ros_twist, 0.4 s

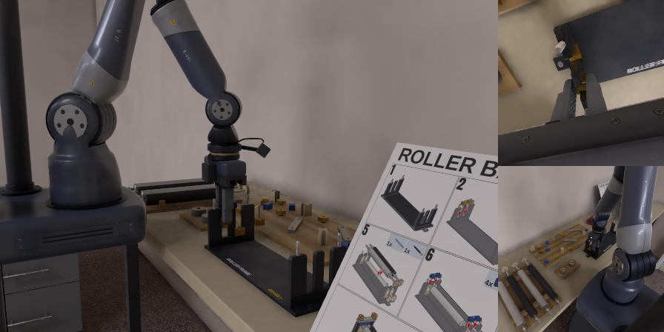R 311 -151 73, 0 1 -100, -1 -100 -1, 16. Base. Camera -94 -979 337, 48 86 -17, 87 -49 0

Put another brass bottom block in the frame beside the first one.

twist: {linear: {x: 0.000, y: 0.000, z: -0.026}, angular: {x: 0.00, y: 0.00, z: 0.00}}
gripper: {position: 0.008}
cmd_vel: {linear: {x: 0.000, y: 0.000}, angular: {z: 0.000}}
